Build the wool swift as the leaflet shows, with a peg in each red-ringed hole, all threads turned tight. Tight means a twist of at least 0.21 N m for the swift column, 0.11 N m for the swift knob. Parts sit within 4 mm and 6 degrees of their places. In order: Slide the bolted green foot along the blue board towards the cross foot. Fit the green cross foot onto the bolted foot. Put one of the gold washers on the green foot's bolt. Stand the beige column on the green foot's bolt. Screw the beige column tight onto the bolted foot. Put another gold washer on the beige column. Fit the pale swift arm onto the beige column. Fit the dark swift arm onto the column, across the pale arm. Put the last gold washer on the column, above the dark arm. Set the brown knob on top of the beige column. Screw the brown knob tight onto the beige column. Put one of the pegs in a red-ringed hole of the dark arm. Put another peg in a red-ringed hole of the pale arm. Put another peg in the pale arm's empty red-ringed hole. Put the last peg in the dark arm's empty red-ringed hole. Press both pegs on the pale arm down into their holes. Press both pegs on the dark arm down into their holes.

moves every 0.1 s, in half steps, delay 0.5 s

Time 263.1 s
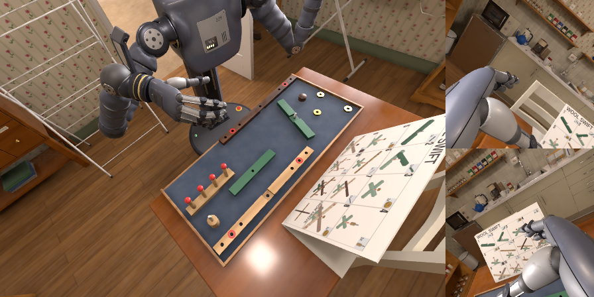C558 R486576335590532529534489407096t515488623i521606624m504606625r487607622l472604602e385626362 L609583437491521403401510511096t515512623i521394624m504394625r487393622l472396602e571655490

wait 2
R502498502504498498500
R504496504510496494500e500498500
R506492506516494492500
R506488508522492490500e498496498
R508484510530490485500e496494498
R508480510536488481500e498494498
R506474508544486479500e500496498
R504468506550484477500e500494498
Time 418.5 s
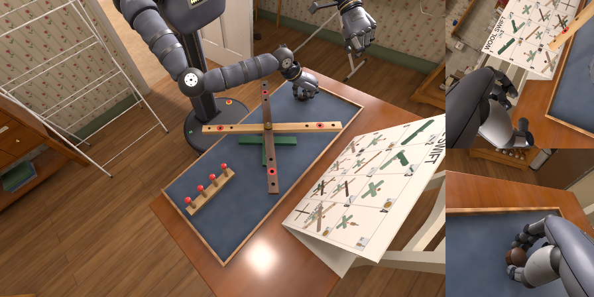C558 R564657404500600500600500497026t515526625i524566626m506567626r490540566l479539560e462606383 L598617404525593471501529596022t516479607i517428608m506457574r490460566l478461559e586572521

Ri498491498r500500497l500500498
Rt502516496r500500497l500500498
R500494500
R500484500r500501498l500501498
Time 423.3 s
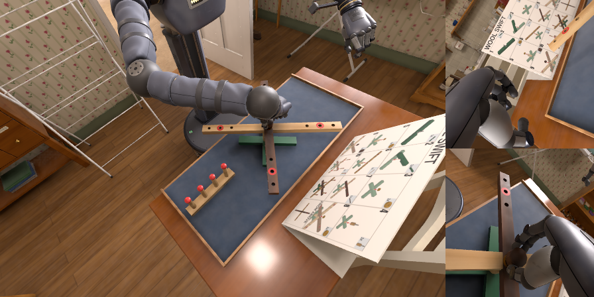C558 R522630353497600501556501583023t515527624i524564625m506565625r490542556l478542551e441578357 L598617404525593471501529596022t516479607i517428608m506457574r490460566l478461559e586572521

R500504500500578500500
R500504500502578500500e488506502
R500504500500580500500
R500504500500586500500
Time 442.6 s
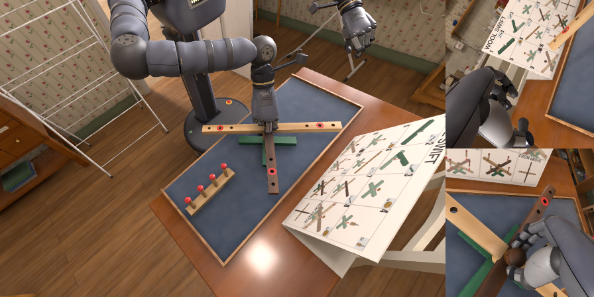C558 R522630353502598521496521402026t516526624i524567625m506567625r490542556l478541551e442561355 L598617404525593471501529596022t516479607i517428608m506457574r490460566l478461559e586571521

R498502502500532500500
hold
hold
R500500500t501513497i499494499m500495498r500501499
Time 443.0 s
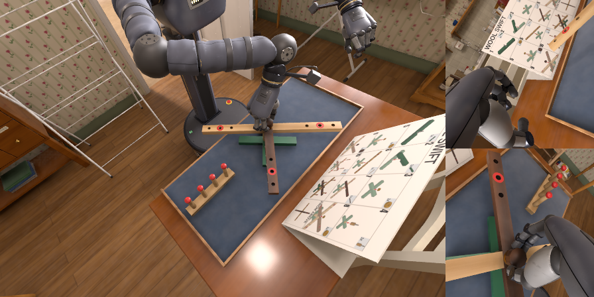C558 R521630353516598514429521433026t515526624i524566625m506567625r490542556l478541551e453565358 L598617404525593471501529596022t516479607i517428608m506457574r490460566l478461559e586571521

R500498500500494500500t500506499i499497500m500498500
R500498500500474500500t500499500i500501500m500501500r500499500
R500500500500446502500t500498500i500501500m500502500r500499500
R502500498500420502500t500497500i500503500m500503500e472478486
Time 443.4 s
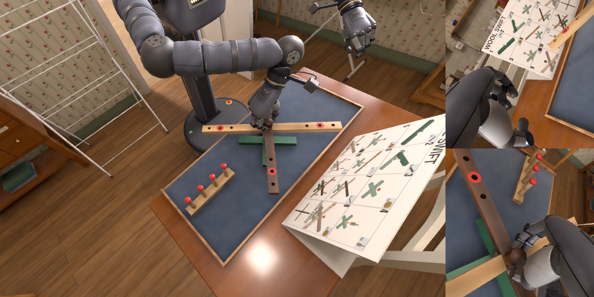C558 R521630353518598510416521450026t515526624i524566625m506567625r490542556l478541551e456566360 L598617404525593472501529596022t516479607i517428608m506457574r490460566l478461559e586571521

R504498498500404500500t500497500i500504500m500504500
R502498500500396500500t500497500
R502500500500394500500m500503500r500500503l500499503e450480483
R502500500500396500500i500501500r500499503
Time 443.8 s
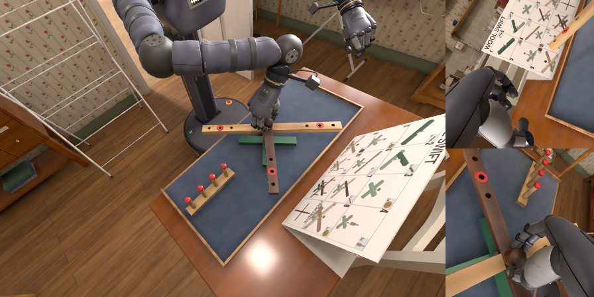C558 R521630353516598513424521439029t515524625i524568626m506568626r490542556l478541551e455566360 L598617404525593471501529596022t516479607i517428608m506457574r490460566l478461559e586571521

R502498500502396500500m500501500r500499507l501498506
R502500502502394500500i499501500e446496489
R502500502500394500500r500500503l500500503
R502498502500396500500r500500502l500500502e464494495
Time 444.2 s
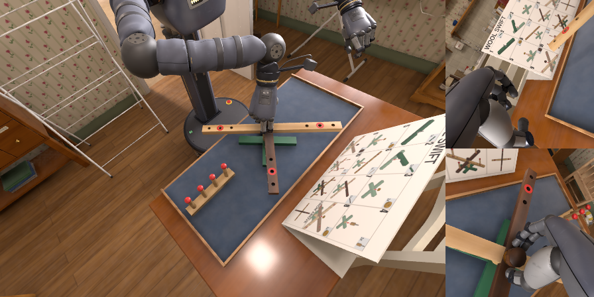C558 R521631353501598520493520402036t515521624i524572626m506572626r490542557l478541551e445561355 L598617404525593471501529596022t516479607i517428608m506457574r490460566l478461559e586571521

R502500504502400500500r500500502l500500502
R502500502502404500500t500501500
R500500502500406500500r500500502
R500500500500408500500
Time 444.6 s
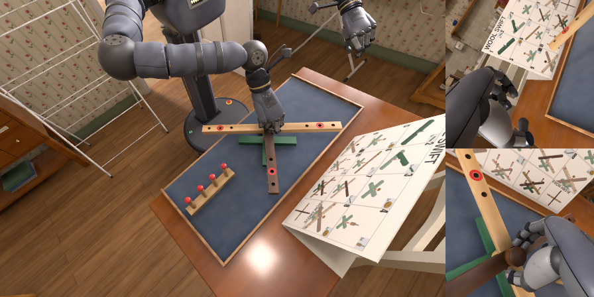C558 R521630353487598516557521421037t515520624i524572626m506573626r490541563l479539557e436560353 L598617404525593471501529596022t516479607i517428608m506457574r490460566l478461559e586571521

R498500502500408500500
R498500502500406500500e524516504
R498500502500400500500
R500498502500394500500
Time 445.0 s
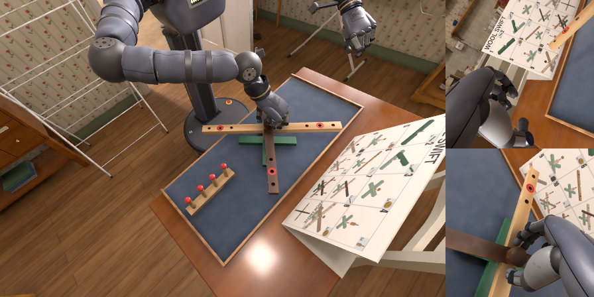C558 R522630353478598502597522489037t515521624i523573626m506573626r490541565l478539559e431561353 L598617404525593471501529596022t516479607i517428608m506457574r490460566l478461559e586571521

R498500504500392500500e556512513
R498500502502400500500
R498500500500418500500
R498500500500440500500
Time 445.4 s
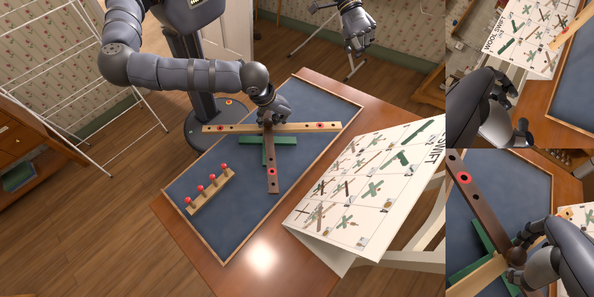C558 R521630353481598489586522547037t515521624i523573626m506573626r490541566l478539559e433564353 L598617404525593472501529596022t516479607i517428608m506457574r490460566l478461559e586571521

R498500500500470500500
hold
hold
hold
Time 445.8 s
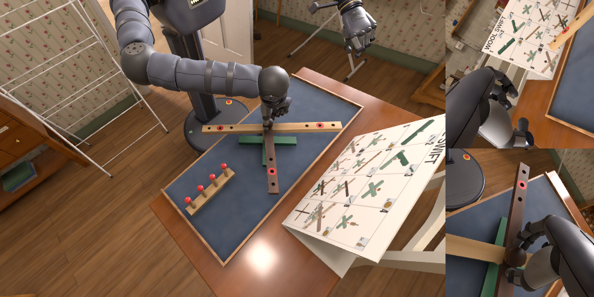C558 R522630353493598480530521593037t515521624i523573626m506573626r490541566l479539559e444567356 L598617404525593471501529596022t516479607i517428608m506457574r490460566l478461559e586571521

Rt500505500i500494500m500494500
R502498500
Rt500505500i500494500m500494500
Rt499500500i500498500m500499500
Rt500505499i500496499m500497499r500500499
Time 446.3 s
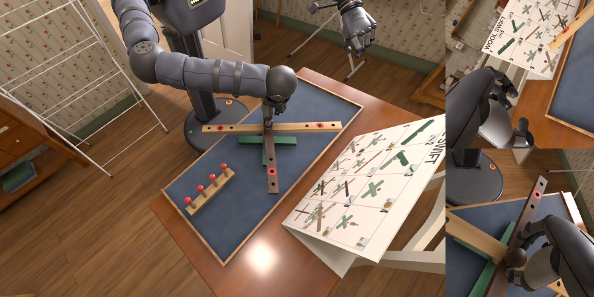C558 R521630353497598479511521597037t515521624i523573626m506573626r490541566l479539559e449567357 L598617404525593472501529596022t516479607i517428608m506457574r490460566l478461559e586571521

R500502500498504500500t501511497i499494498m500494497r500500497l500500498
R500502498498526500500t501515496i499492498m500492497l501500497
R500502498500552500500r500500497e468496491
R500502498500578500500i499491498r500500497l501501497
R502502498500596500500r500500497e446490485
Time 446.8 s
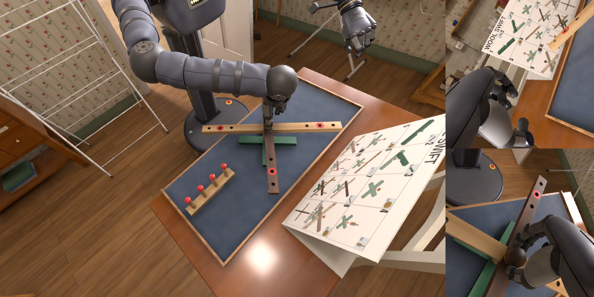C558 R522630354497598479512521597029t515524625i524568626m506569626r490541566l479539559e449567357 L598617404525593471501529596022t516479607i517428608m506457574r490460566l478461559e586571521

R502502498500604500500r500500497l500500498
R500502496500604500500t503514497i498492498r500500497l500500498
R500502496500600500500e460478493
R500502496500596500500r500501497l500501498
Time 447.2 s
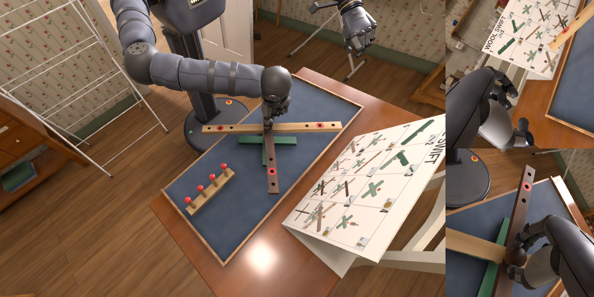C558 R522630353491598480537522590026t515527624i524568626m506567625r490540563l479539556e446567356 L598617404525593471501529596022t516479607i517428608m506457574r490460566l478461559e586571521

R498502496500592500500
R498502498500592500500
R498502498500594500500r499501499l500501499
R498502498500598500500
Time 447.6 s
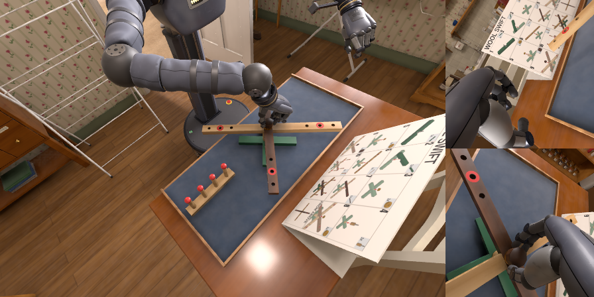C558 R522630353479598493592522531026t515526624i524567626m506567625r491540559l479540553e433563353 L598617404525593471501529596022t516479607i517428608m506457574r490460566l478461559e586571521

R496502498500600502500
R496502498500602502500e532496503
R498502498500606500500
R496502500500606500500
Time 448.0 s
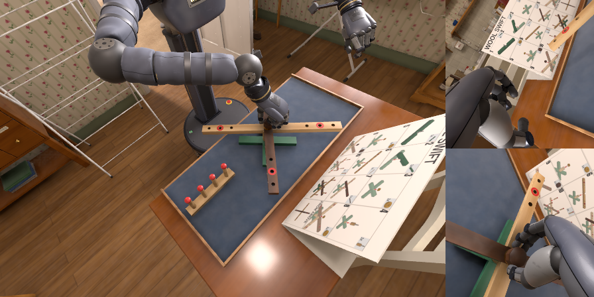C558 R522631353480598506594521473026t515527624i524567626m506567625r491541557l479541552e431560353 L598617404525593471501529596022t516479607i517428608m506457574r490460566l478461559e586571521

R496502500500606502500e556506513
R496502500502606502500
R496502500502606500500
R498502502500606500500e552518519
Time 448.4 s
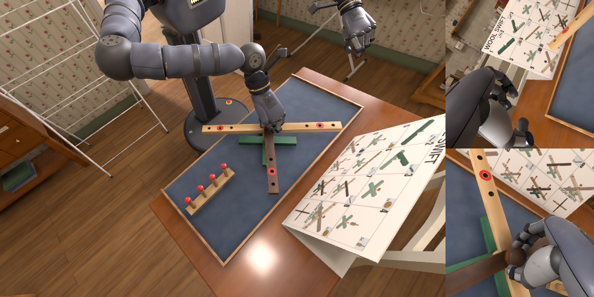C558 R522631353490598518550521416026t516526624i524567626m506567625r490542556l478542551e435559353 L598617404525593472501529596022t516479607i517428608m506457574r490460566l478461559e586571521

R498502502500598502500
R498502502500582500500
R498502502500558500500
R500502500502530500500
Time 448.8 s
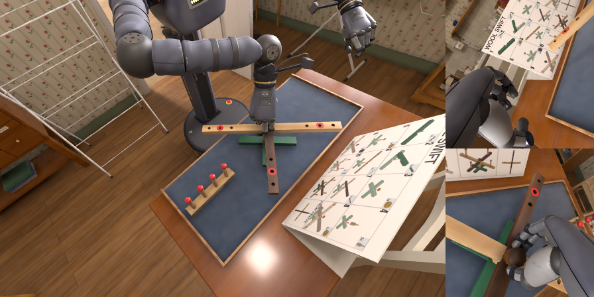C558 R521631353508598520466522409026t516526624i524567625m506566625r490542556l478542551e448563356 L598617404525593471501529596022t516479607i517428608m506457574r490460566l478461559e586571521

R500502500
hold
R500502500500498500500
R500500500t501509498i499495499m500497499r500501500
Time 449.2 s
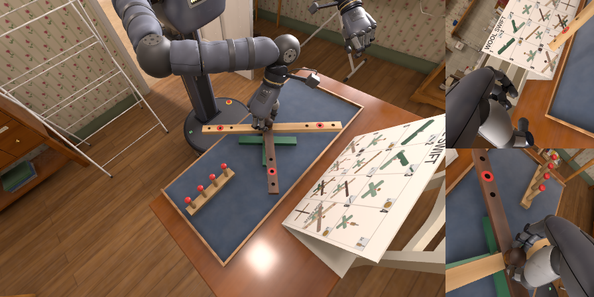C558 R521631353518598511420521444026t515526624i524567625m506566625r490542556l478542551e455566360 L598617404525593471501529596022t516479607i517428608m506457574r490460566l478461559e586571521

Rt500502500i500499500m500499500r500501500
R500498500500488500500t500499500i500501500m500501500r500499500
R500498498500462500500t500498500i500503500m500503500r500499500e488486492
R502500498500434500500t500497500i500504500m500504500
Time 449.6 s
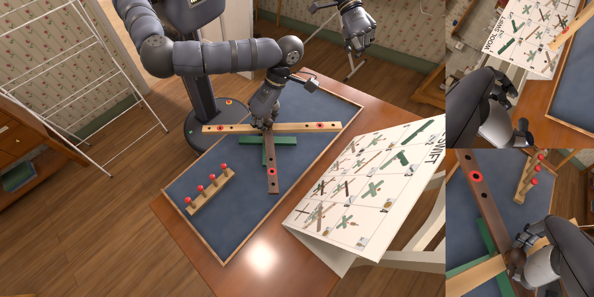C558 R521631353518598511417521448026t515526624i524567625m506566625r490542556l478542551e456567360 L598617404525593471501529596022t516479607i517428608m506457574r490460566l478461559e586571521

R504498498500410500500t500496500i500504500m500505500r500500501l500499501
R504498500500394500500m500503500r500498503e458478483
R502500500500388500500r500499506l501498505
R502498500500386500500l501499504e446482483
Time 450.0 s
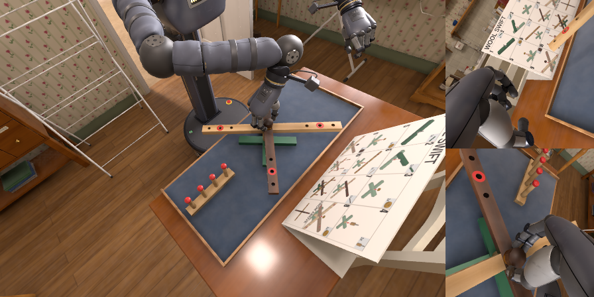C558 R521631353517598512421521442029t516524625i524569626m506568625r490542556l478542551e455566360 L598617404525593471501529596022t516479607i517428608m506457574r490460566l478461559e586571521

R502500500500386500500t499500500r500500503
R502500502500388500500r500500502l501499503e448492489
R502500502500390500500r500500502
R500500502500394500500r500500502l500499502e464496495
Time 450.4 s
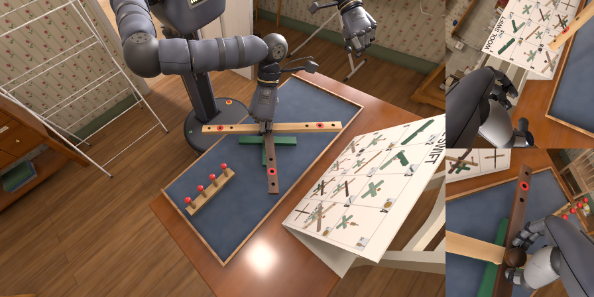C558 R522630353502598520487520403037t515520625i524573626m506572625r490540560l478540553e446561356 L598617404525593471501529596022t516479607i517428608m506457574r490460566l478461559e586571521

R500500502502402500500r500500502l500500502e478492496
R502498502502408500500r500500502
R502500502500410500500
R500500502500410500500
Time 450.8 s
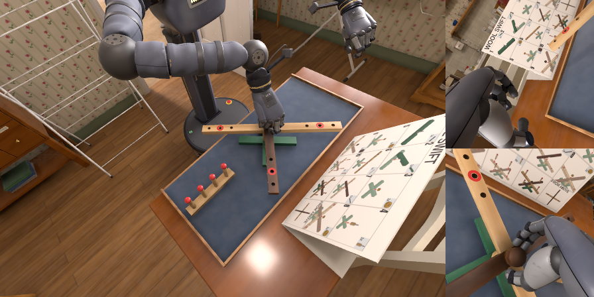C558 R522630353487598516556521420038t515520625i524573626m506572625r490540563l479539557e437559354 L598617404525593471501529596022t516479607i517428608m506457574r490460566l478461559e586571521

R498500502500408500500
R498500502500404500500
R500502502500402500500
R500500502502396500500
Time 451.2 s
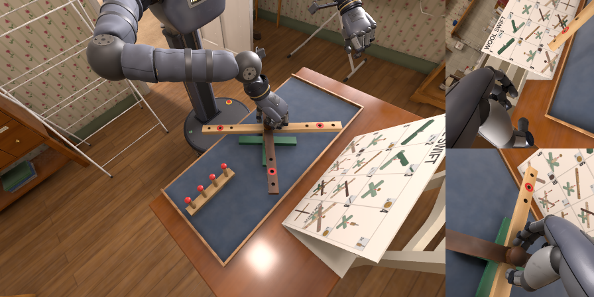C558 R522630354479598504595521478037t515520625i524573626m506572625r490540566l479539559e431558353 L598617404525593472501529596022t516479607i517428608m506457574r490460566l478461559e586571521

R498500502500392500500
R498500502500404500500
R498500502500424500500
R498500500500454500500e526498508
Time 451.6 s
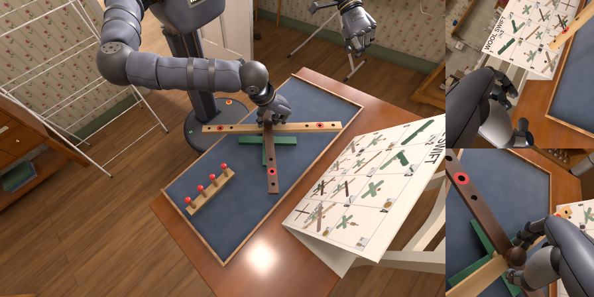C558 R521630353481598490587522544037t515520625i524573626m506572625r490540566l479539559e433563353 L598617404525593471501529596022t516479607i517428608m506457574r490460566l478461559e586571521

hold
hold
hold
R500498500t500505500i500495500m500497500
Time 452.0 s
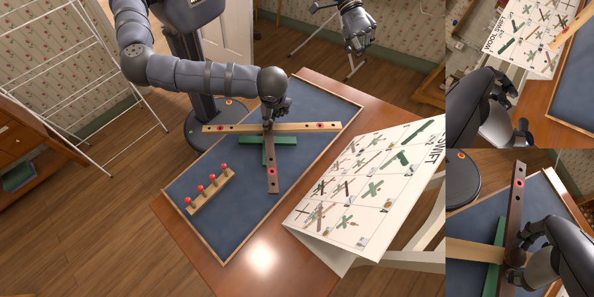C558 R522630353492598480535521591037t515520625i524573626m506572625r490540566l479539559e444567356 L598617404525593472501529596022t516479607i517428608m506457574r490460566l478461559e586571521

R500498502t500507500i500494500m500495500
Ri500494500
R498500500t500503500i500494500m500495500
Ri500498499m500499500
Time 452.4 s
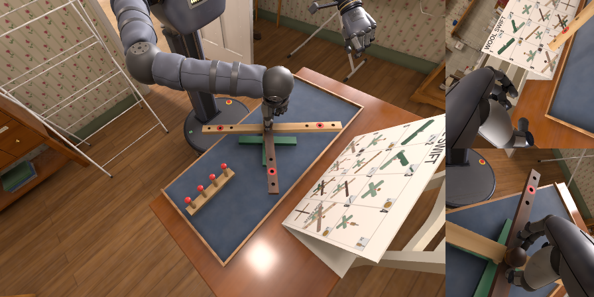C558 R521630353495598479523521595037t515520625i524573626m506572625r490540566l479539559e447567357 L598617404525593472501529596022t516479607i517428608m506457574r490460566l478461559e586571521

R500502500500504502500t501508498i499496499m500498499r500500499l500501499
R500504498500528502500t501514496i499494498m500496498r500500497l500500498
R500504498500556500500t502517496i499492498m500493498l501500497
R500502498500582498500t502515496m500494498r500500497l501501497e450492485
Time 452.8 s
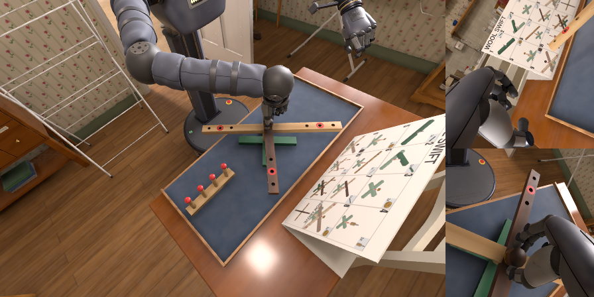C558 R522630354495598479523521595028t515525625i524568626m506568625r490540566l479539559e447567357 L598617404525593471501529596022t516479607i517428608m506457574r490460566l478461559e586571521

R502502498500600500500t503515496i498492498r500500497l501501497
R502502498500604500500m500494498r500500497
R500502496500602500500t504515496r500500497l500500498e456476491
R500502496500600500500
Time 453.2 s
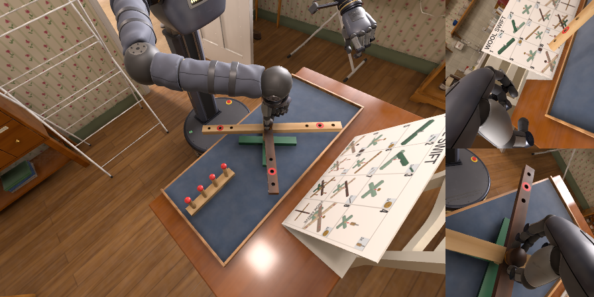C558 R522631353491598480536522591026t514526624i524567626m506567625r490540564l479539558e446567357 L598617404525593471501529596022t516479607i517428608m506457574r490460566l478461559e586571521

R500502496500596500500r500501497l500500498
R498502498500594500500
R498502498500596500500
R498502498500598502500i499491498r500501498l500501499
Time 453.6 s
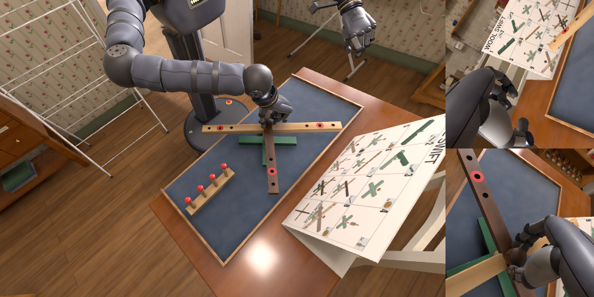C558 R522631353481598491587521544025t514527624i524567625m506567625r490540561l479540555e435565354 L598617404525593471501529596022t516479607i517428608m506457574r490460566l478461559e586571521

R496502498500602502500
R496502498500604502500
R496502498500608502500r499501499l500501499
R496502498500612502500
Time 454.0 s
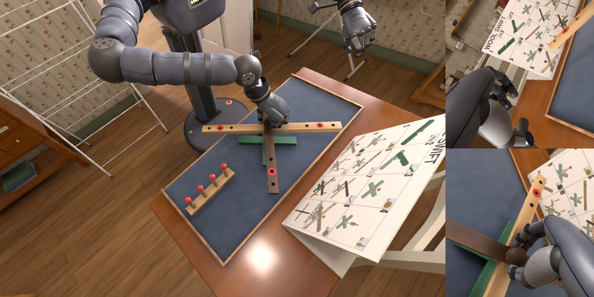C558 R522631353480598506595521476025t514527624i524567626m506567625r490541558l479540552e430560353 L598617404525593471501529596022t516479607i517428608m506457574r490460566l478461559e586571521

R496502500500612500500e556510513
R496502500500612500500
R496502500502612502500e554512517
R496502502502608502500
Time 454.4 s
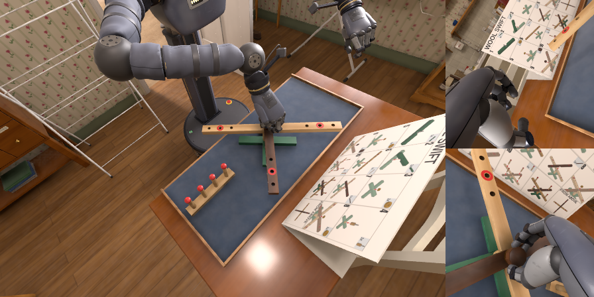C558 R521631353489598518552521417025t515527624i525567626m506567625r490542556l478541551e434560353 L598617404525593471501529596022t516479607i517428608m506457574r490460566l478461559e586571521

R496502502500592502500
R498502502500570500500
R498502502502540500500
R498502500502514500500
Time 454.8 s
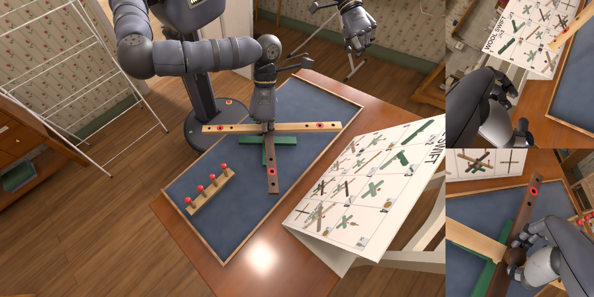C558 R521631353509598519463521410025t515527624i525567626m506567625r490542556l478542551e448563357 L598617404525593471501529596022t516479607i517428608m506457574r490460566l478461559e586571521

hold
hold
R498500500t501508498i499496499m500498499
R500498500502494500500t500501500i500500501m500500501
